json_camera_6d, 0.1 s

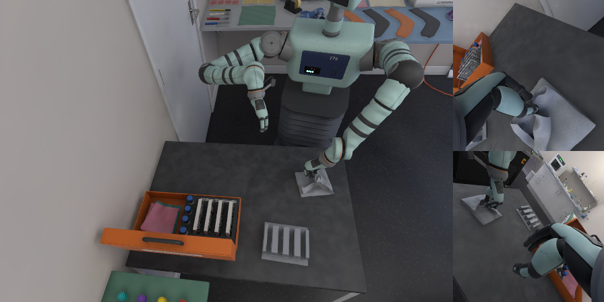R 143 -106 1045, 8 59 80, 16 79 -59, 36, tips 13 15 104, 18 63 105, 3 64 105. L 356 94 1082, 25 57 79, 97 -15 -20, 0, tips 12 -32 105, 16 -42 105, 2 -39 105. Base. Camera 1010, -8 -59 -80
{"right": {"position": [0.143, -0.106, 1.045], "rotation": [0.984, -0.174, 0.033, 0.160, 0.789, -0.594], "gripper": 0.036, "thumb": [0.013, 0.015, 0.104], "index": [0.018, 0.063, 0.105], "middle": [0.003, 0.064, 0.105]}, "left": {"position": [0.356, 0.094, 1.082], "rotation": [-0.002, -0.811, 0.585, 0.968, -0.148, -0.202], "gripper": 0.000, "thumb": [0.012, -0.032, 0.105], "index": [0.016, -0.042, 0.105], "middle": [0.002, -0.039, 0.105]}, "base": [0.000, 0.000, 0.000]}

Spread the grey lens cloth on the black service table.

{"right": {"position": [0.143, -0.106, 1.045], "rotation": [0.984, -0.174, 0.034, 0.160, 0.789, -0.594], "gripper": 0.036, "thumb": [0.013, 0.015, 0.104], "index": [0.018, 0.063, 0.105], "middle": [0.004, 0.064, 0.105]}, "left": {"position": [0.354, 0.095, 1.083], "rotation": [-0.004, -0.807, 0.590, 0.967, -0.154, -0.205], "gripper": 0.000, "thumb": [0.015, -0.054, 0.095], "index": [0.016, -0.027, 0.098], "middle": [0.004, -0.033, 0.101]}, "base": [0.000, 0.000, 0.000]}
